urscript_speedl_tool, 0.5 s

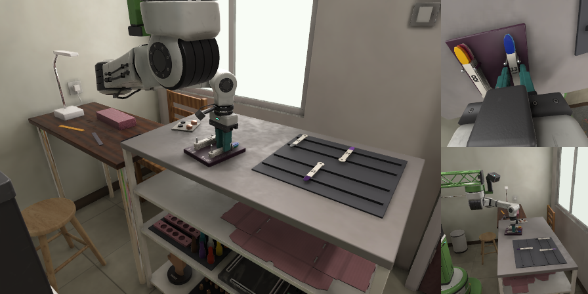R 5 432 899, -1 100 0, 65 0 -76, 24. Base. Camera 1321, -1 44 90, 100 1 0

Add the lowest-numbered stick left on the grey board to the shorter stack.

speedl(in_tool([0.013, 0.013, -0.069, 0.00, 0.00, -0.02]), a=5)
rq_move(190)
set_base([0.000, 0.000, 0.000])
